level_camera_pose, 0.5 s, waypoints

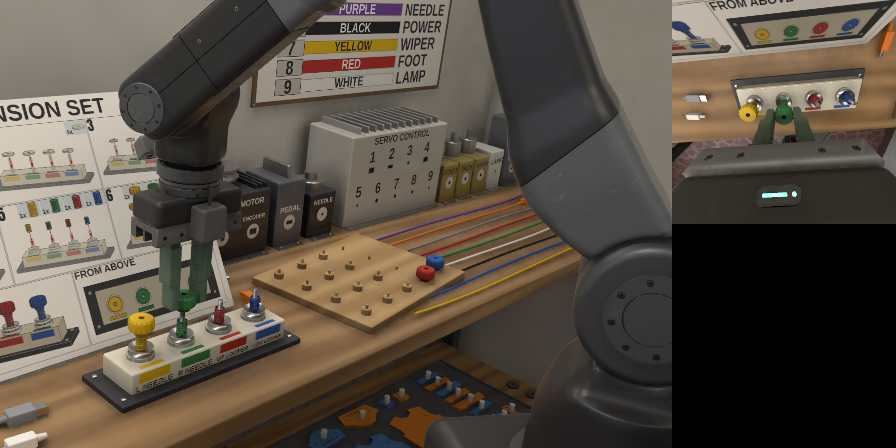R -122 397 811, 1 100 0, 68 0 73, 26. Base. Camera 492, 4 34 94, 99 -11 0
R469599453501600500568500573026 B500500500

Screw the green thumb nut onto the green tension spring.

R469601453500600499569500572013
